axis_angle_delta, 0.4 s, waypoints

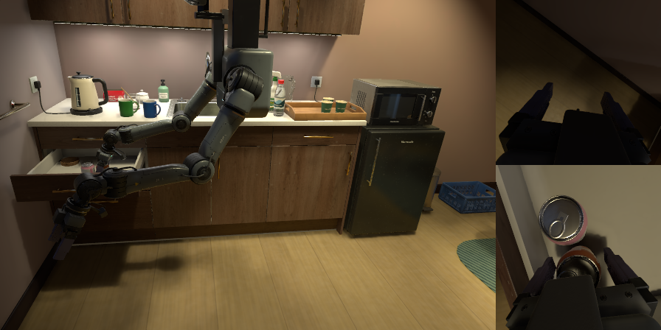R 672 -318 694, 36 -7 -93, -19 -98 0, 94. L 665 463 794, 50 20 -84, 38 -93 0, 94. Base. Camera 318 1375 1431, -24 -89 -39, -97 24 4

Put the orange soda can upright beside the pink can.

right position: -2.7 0.4 6.6; rotation: 0.12 -0.98 0.15 0.1
left position: 0.0 0.0 0.0
base: 0.0 0.0 0.0
